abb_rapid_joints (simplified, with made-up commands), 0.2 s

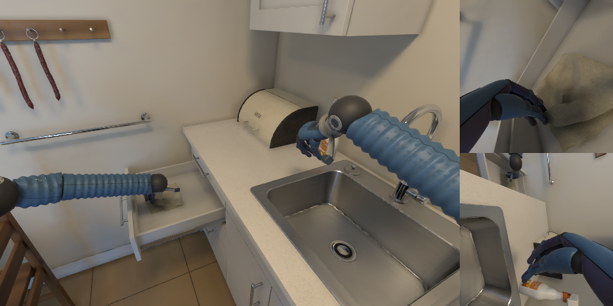R joints 110 43 -85 90 81 -59 -22, 909 -205 1087, 47 -24 -85, 45 89 0, 18, tips 15 25 144, 23 58 142, 6 58 142, -11 58 138. L joints 96 45 -111 78 43 -77 90, 896 507 671, -5 29 -96, -70 -69 -17, 0, tips 14 -36 143, 23 -49 142, 7 -51 142, -11 -44 137. Torso joints 246. Camera 241 -167 1457, 80 31 -51, 36 -93 0
T_ROB_R: MoveAbsJ [109.8,43.0,-84.8,90.3,81.0,-58.9,-22.4], v10, fine, tool0;
T_ROB_R: g_MoveTo 18.1;
T_ROB_R: Set_thumb [15.1,25.1,144.4];
T_ROB_R: Set_index [22.9,58.5,142.1];
T_ROB_R: Set_middle [6.2,58.0,141.7];
T_ROB_R: Set_ring [-10.8,58.5,137.8];
T_ROB_L: MoveAbsJ [95.6,45.2,-111.4,78.0,42.7,-76.7,90.4], v10, fine, tool0;
T_ROB_L: g_MoveTo 0.0;
T_ROB_L: Set_thumb [14.2,-35.6,143.4];
T_ROB_L: Set_index [22.9,-49.3,142.3];
T_ROB_L: Set_middle [6.5,-51.0,142.1];
T_ROB_L: Set_ring [-10.7,-43.8,137.3];
Set_torso [245.8];

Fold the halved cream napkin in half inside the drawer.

T_ROB_R: g_MoveTo 17.5;
T_ROB_R: Set_thumb [14.4,24.6,144.4];
T_ROB_R: Set_index [22.9,58.6,142.1];
T_ROB_R: Set_middle [6.2,57.9,141.7];
T_ROB_R: Set_ring [-10.8,58.3,137.3];
T_ROB_L: MoveAbsJ [94.9,45.9,-110.3,77.4,44.7,-74.6,89.5], v30, fine, tool0;
T_ROB_L: Set_thumb [15.4,-46.6,142.4];
T_ROB_L: Set_index [22.3,-43.4,139.7];
T_ROB_L: Set_middle [6.3,-46.5,140.1];
T_ROB_L: Set_ring [-10.7,-43.7,137.3];
